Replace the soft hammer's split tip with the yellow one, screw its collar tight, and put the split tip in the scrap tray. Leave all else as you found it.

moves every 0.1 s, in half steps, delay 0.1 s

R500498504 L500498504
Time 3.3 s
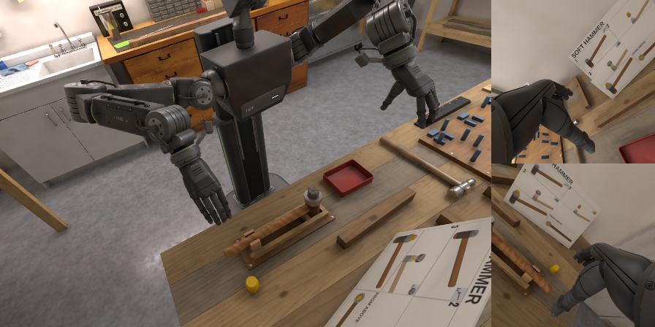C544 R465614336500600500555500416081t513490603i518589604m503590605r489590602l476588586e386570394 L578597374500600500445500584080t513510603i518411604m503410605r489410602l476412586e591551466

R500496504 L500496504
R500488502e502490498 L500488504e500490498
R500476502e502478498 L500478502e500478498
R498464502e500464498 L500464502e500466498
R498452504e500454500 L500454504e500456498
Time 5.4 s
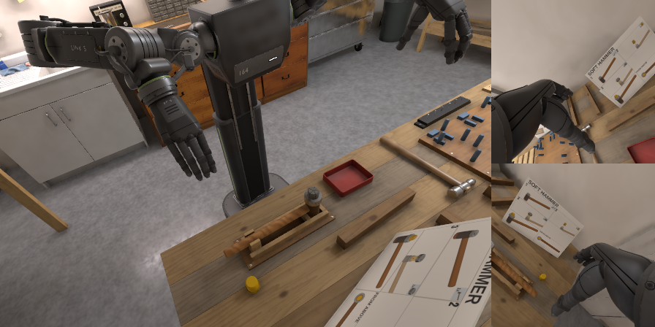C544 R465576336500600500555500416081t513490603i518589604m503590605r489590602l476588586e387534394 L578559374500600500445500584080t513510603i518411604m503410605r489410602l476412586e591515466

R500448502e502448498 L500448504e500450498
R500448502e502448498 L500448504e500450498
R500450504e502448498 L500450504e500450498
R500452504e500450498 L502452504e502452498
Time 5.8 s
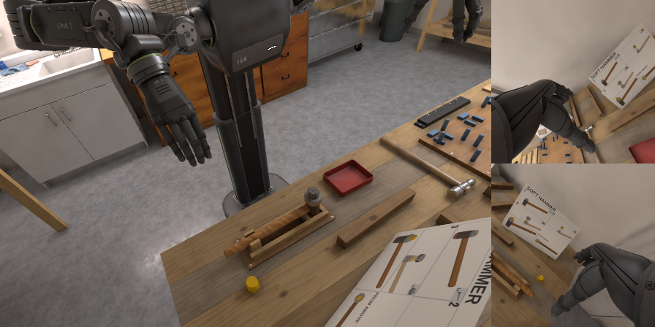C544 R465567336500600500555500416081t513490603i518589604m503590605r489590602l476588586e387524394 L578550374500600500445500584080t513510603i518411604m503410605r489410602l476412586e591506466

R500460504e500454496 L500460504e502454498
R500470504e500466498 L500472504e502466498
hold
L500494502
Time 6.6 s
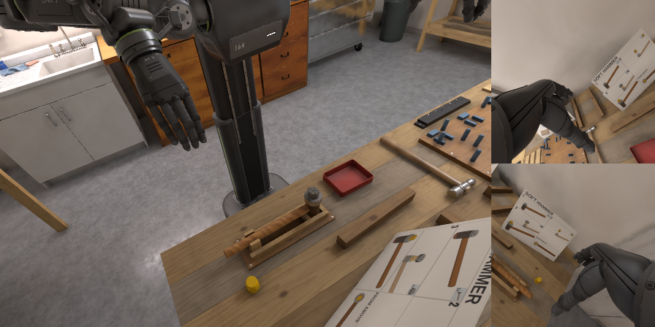C544 R465559336500600500555500416081t513490603i518589604m503590605r489590602l476588586e386516394 L578542374500600500445500584080t513510603i518411604m503410605r489410602l476412586e591497466

B502494500
B506483500
B511471500
B515460500
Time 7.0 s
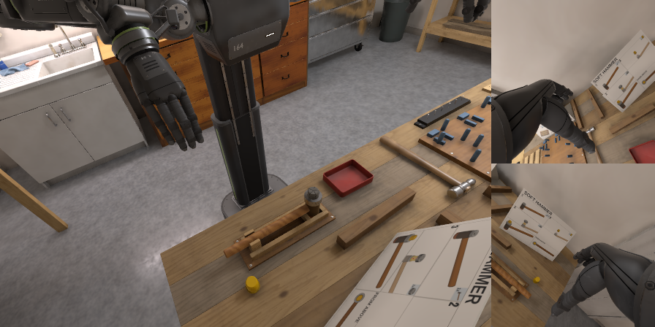C544 R463558334500600500555500416081t513490603i518589604m503590605r489590602l476588586e384516391 L576542372500600500445500584080t513510603i518411604m503410605r489410602l476412586e589497463

B518453500
B519449500
R496498502 B519448500
B518451500
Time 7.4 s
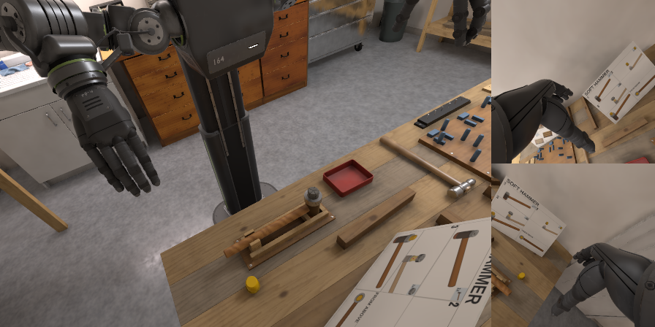C544 R449560314500600501555500416081t513490603i518589604m503590605r489590602l476588586e372516374 L562543351500600500445500584080t513510603i518411604m503410605r489410602l476412586e577497446

B515458500
B512468500
B508480501
hold
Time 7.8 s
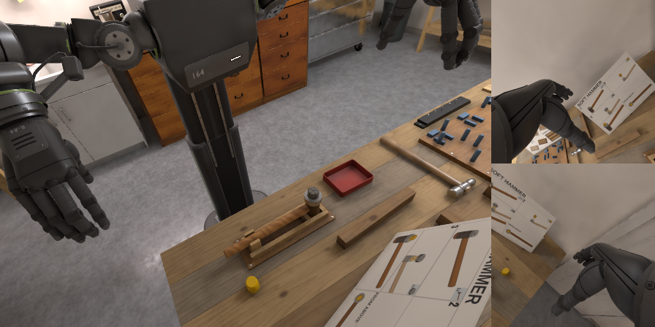C544 R438559300500600501555500416081t513490603i518589604m503590605r489590602l476588586e361516359 L551542337500600500445500584080t513510603i518411604m503410605r489410602l476412586e566497432

hold
hold
hold
hold
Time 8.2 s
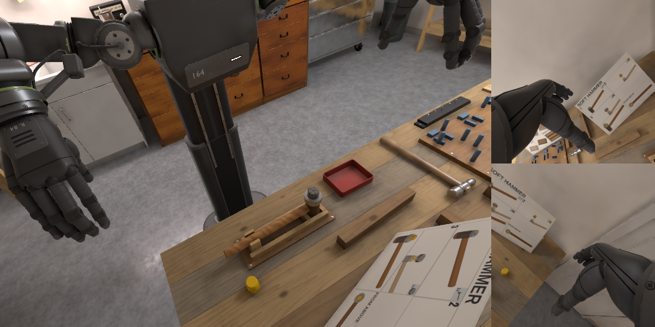C544 R439558301500600500555500417081t513490603i518589604m503590605r489590602l476588586e360515357 L552542339500600500445500584080t513510603i518411604m503410605r489410602l476412586e565497430

hold
hold
hold
hold
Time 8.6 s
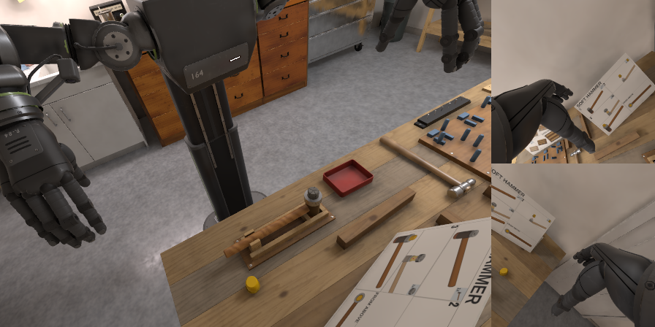C544 R438559299500600501555500416081t513490603i518589604m503590605r489590602l476588586e360516357 L551542337500600500445500584080t513510603i518411604m503410605r489410602l476412586e564497429

hold
hold
hold
hold
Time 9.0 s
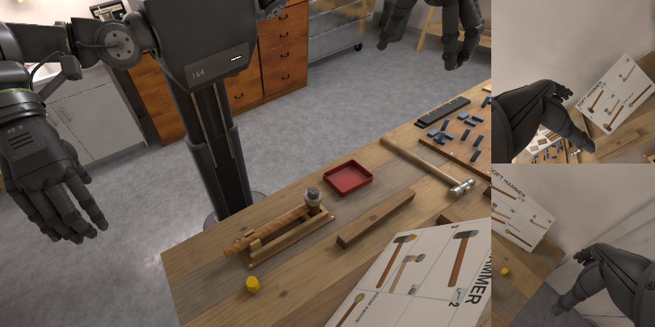C544 R438559300500600500555500417081t513490603i518589604m503590605r489590602l476588586e360516357 L551542338500600500445500584080t513510603i518411604m503410605r489410602l476412586e564497430

hold
Ri501500500r500491501l500498501
Rm501500500r500464495l502480506
Ri502500500m502500500r502446473l505455497
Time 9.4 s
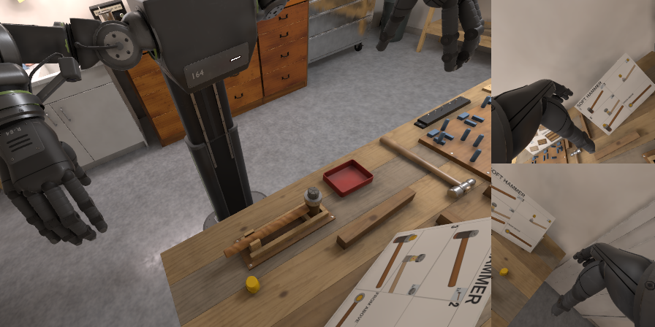C544 R438559299500600500555500416081t513490603i518589604m503590605r489585603l476586587e360516357 L551542337500600500445500584080t513510603i518411604m503410605r489410602l476412586e564497429

Rr502456456l506448473
Rl504466460
hold
Rl500500487
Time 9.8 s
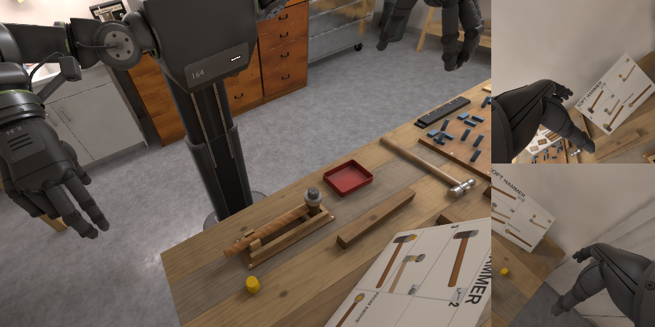C544 R438559300500600500555500416081t513490603i520589604m505590605r491534561l482532559e360516357 L551542338500600500445500584080t513510603i518411604m503410605r489410602l476412586e564497429

Rr500500498l501500498
Rr500500498l500500498
L502500500498504496500
Rr500500498 L505502491495510489500
Rr500500498 L508504481492518481500
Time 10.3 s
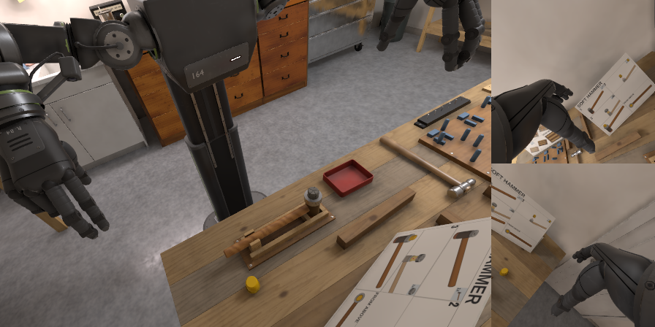C544 R438559300500600500555500416081t513489603i520589604m505590605r491533558l482533551e360516357 L551542337501600500446501584080t513510603i518411604m503410605r489410602l476412586e564497429

L509504471489528471500
L508506461488536463500
L503506453485546453500
L496506446484554446500
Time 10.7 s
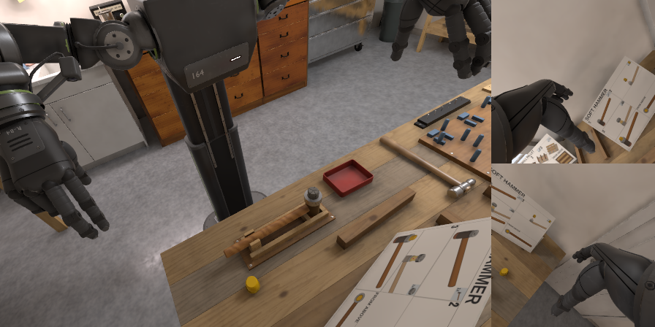C544 R438559300500600500555500416081t513489603i520589604m505590605r491533556l482533550e360516357 L553543331519598492463515592080t513510603i518411604m503410605r489410602l476412586e564498428

L485506441483566438500
L469508439482574430500
L451512441481584422500
L429518446482594415500
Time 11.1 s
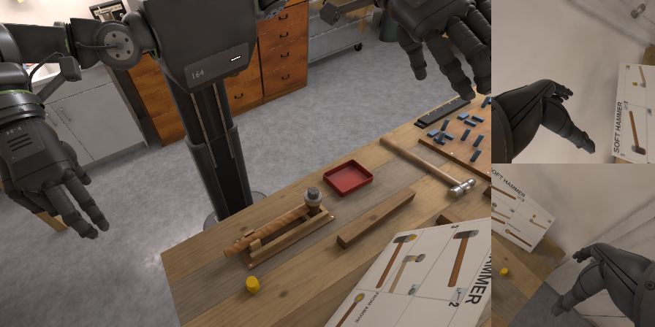C544 R438559300500600500555500416081t513489603i520589604m505590605r491533556l482533550e360516357 L550544317549579464519530593080t513510603i518411604m503410605r489410602l476412586e564501423

L408530456483604407500e501526470
L390542470485612401500e499526470
L372558493484618395500e499530470
L361580516485624391500e500534468
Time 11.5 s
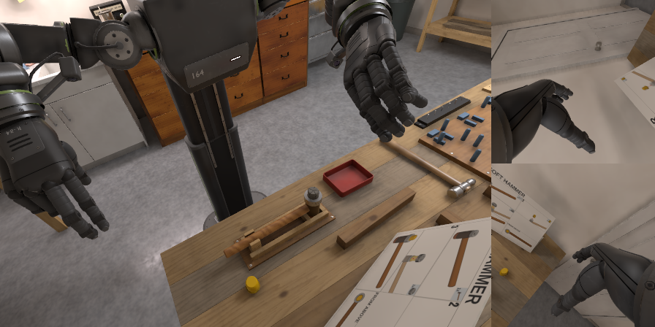C544 R438559299500600500555500416081t513489603i520589604m505590605r491533556l482533550e360516357 L534548310552547429577511563080t513510603i518411604m503410605r489410602l476412586e564504419

L358600545485630389500e500536468
L365622570487636387500
L380640596487638387500
L405652618487640389500e497538470
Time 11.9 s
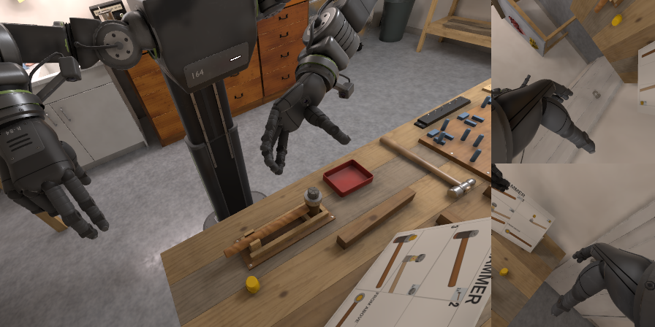C544 R438559300500600500555500416081t513489603i520589604m505590605r491533556l482533550e360516357 L506569319494517402582444485080t513510603i518411604m503410605r489410602l476412586e563511412

L433660633487642391500e497540470
L465660637488642393500e495542470
L497654633488640395500e495538472
L526642624488636399500e493540473
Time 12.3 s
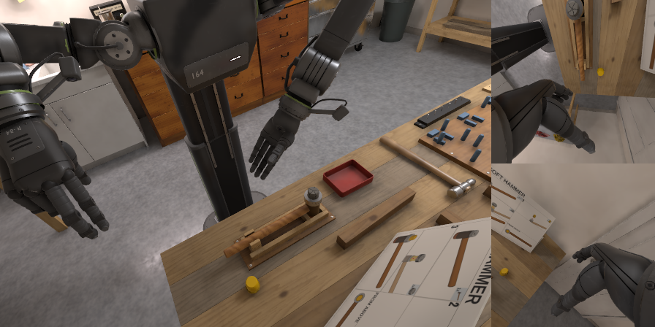C544 R438559300500600500555500416081t513489603i520589604m505590605r491533556l482533550e360516357 L495594339439531427512412453080t513510603i518411604m503410605r489410602l476412586e562515408

L551626607489630403500e493538475
L566608587489622407500e491536475
L576588564488614411500e491536477
L577568543488606417500e487530477
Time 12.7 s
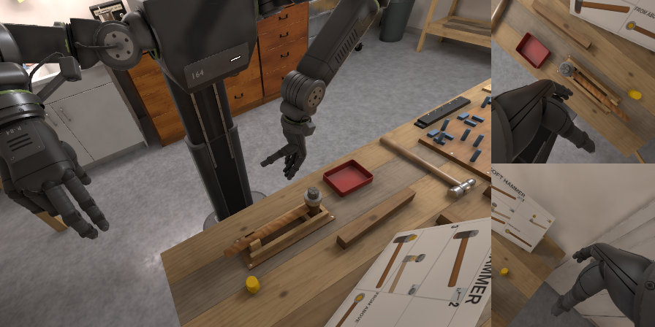C544 R438559300500600500555500416081t513489603i520589604m505590605r491533556l482533550e360516357 L504617359430568478434427484080t513510603i518411604m503410605r489410602l476412586e562522404

L571550524487596423500e492530481
L563534509486584429500e490528481
L554522498485574437500e492526485
L543512491485564443500e490522485
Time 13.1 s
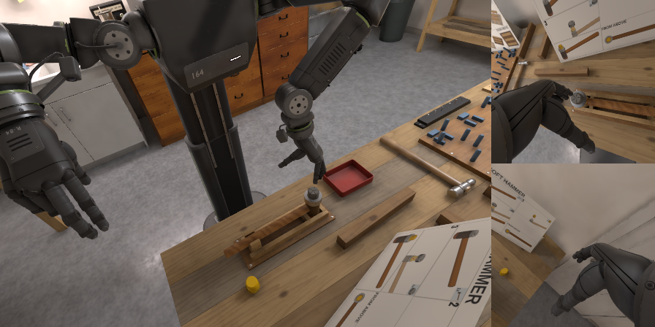C544 R438559299500600500555500416081t513489603i520589604m505590605r491533556l482533550e360516357 L517626363463593504413464535080t513510603i518411604m503410605r489410602l476412586e560527401

L533504486486552451500e495518489
L525498487487542461500e493518491
L517496488488532469500e495514493
L511496493492524479500e498510496
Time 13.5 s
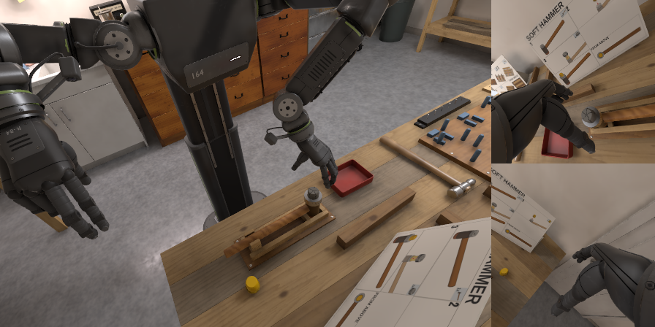C544 R438559300500600500555500416081t513489603i520589604m505590605r491533556l482533550e360516357 L524627361492600503423491563080t513510603i518411604m503410605r489410602l476412586e559530399

L506496495492514487500e498506496
L504498500
hold
hold
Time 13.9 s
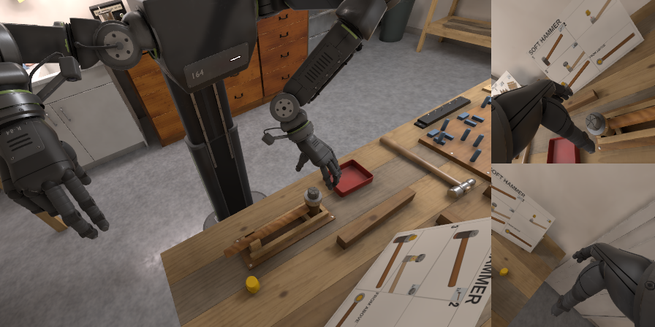C544 R438559300500600500555500416081t513489603i520589604m505590605r491533556l482533550e360516357 L525627359500600500428500570080t513510603i518411604m503410605r489410602l476412586e559532399

L500500504500500500500
hold
L501498506
L501498506
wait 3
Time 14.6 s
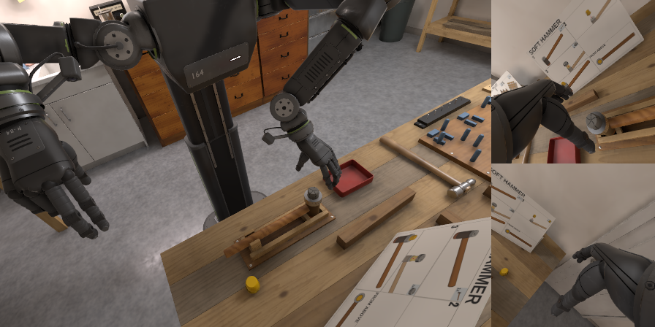C544 R438559300500600500555500416081t513489603i520589604m505590605r491533556l482533550e360516357 L525627360500600500428500570080t513510603i518411604m503410605r489410602l476412586e559532399

Lr500501500
Li501500500m501500500r500517501l501507503
Li502500500r501544489l503531505
Lm502500500r502553464l506551489
Lr502538455l505547465
Lr501514465l504524460
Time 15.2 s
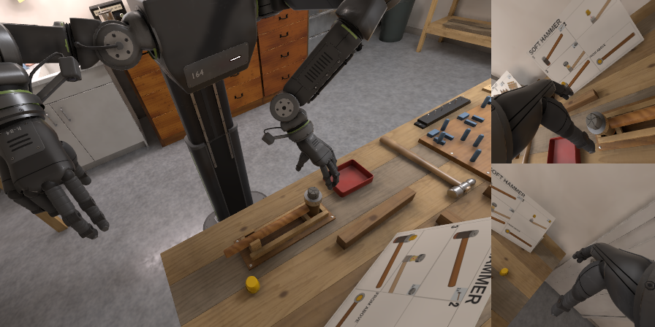C544 R438559300500600500555500416081t513489603i520589604m505590605r491533556l482533550e360516357 L525627360500600500428500570080t513510603i519411604m504410605r490453591l478443590e559532399

Ll501504474
Ll500499493
R503504506500498500500t500503501i500495501m500497500 L500504504t500498501i500506501m500503500r500500498l500500498
R512528521500490500500t500508501i500489501m500492500 L500526504t500492501i500511501m500508500
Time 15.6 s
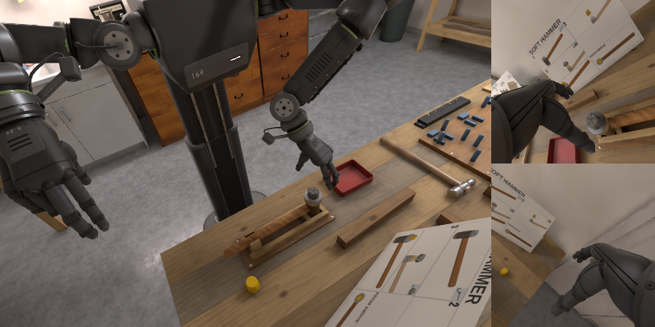C544 R438559300500600500555500417081t513489603i520589604m505590605r491533556l482533550e360516357 L525627360500600500428500570080t513511603i520411604m505410605r491467557l482467552e559532399

R522560536500478500500t500512501i500486501m500488500 L499554506t500489501i500514501m500512500e504554496
R534586548500468500500t500512500i500488500m500488500e493526491 L499572506t500488501i500510500m500512500e506582499
R539600556500462500500t500511500i500489500m500488500e497552478 L501576506t500495500i500504500m500505500e504582500
R541608560500460500500t500510500i500496500m500489500e503566471 L503568506t500495500i500502500m500505500
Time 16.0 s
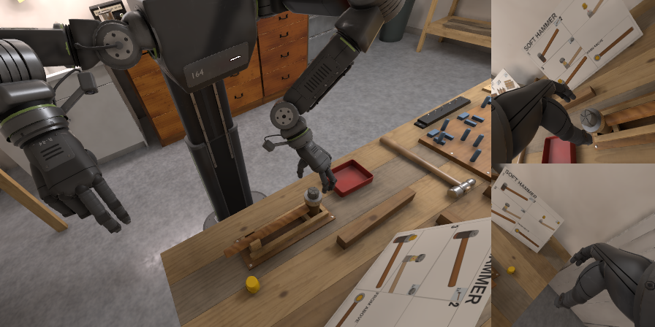C544 R441568304500600500564500423063t513501605i520575606m505578605r491533556l482533550e359519355 L525634360500600500428500570064t513500605i520425606m505422605r491467555l482468551e559539398

R543608561500460500500i500496500m500495500 L500556504t500498500m500502500
R541610562500460498500t500502500i500499500m500499500 L498544502t500488500i500506500m500507499r500499499l501499498e494540499
R541608560500460498500t500508499i500495499m500498499r500501499l501500499 L498532502t500498500i501500500m500501500r500499500l501500499e498538504
R541608560500460500500t500501500i500499500m500498500 L500520504t500489500i500505500m500505500r500499499l500500499e503524506
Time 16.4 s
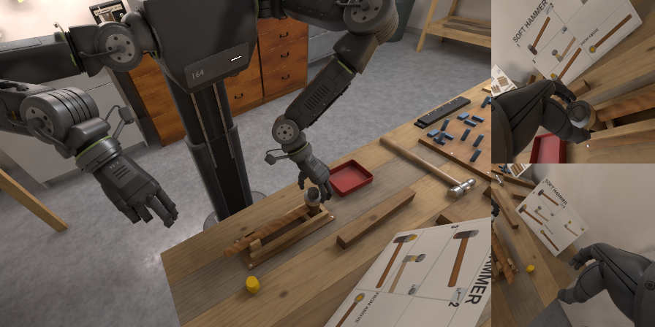C544 R449587314500600500581500441047t513510605i520569606m505570605r491533556l482533550e359533350 L525645360500600500428500570055t513495605i520428606m505427605r491467555l482467550e558549398

R541608560500462500500t500506500i500497500m500496500r500500499 Lt500504500i500498500m500498501r500500501l500500501e503516506
R543608561500462500500t500498500i500501500m500499500r500500501 Lm500499500
R543606561500462500500t500498500l500500501 Li500497500
R538594554500464500500m500501500
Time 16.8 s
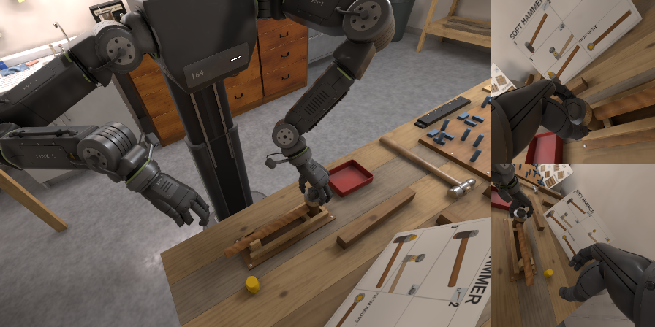C544 R456607324500600500592500462040t513514604i520566605m505567605r492534555l482533549e362562350 L525648360500600500428500570051t513492605i520428606m505428605r491466555l482467550e559553399

R531576545500470500500
R519546528r500500499
R508522515
R503504506500498498500
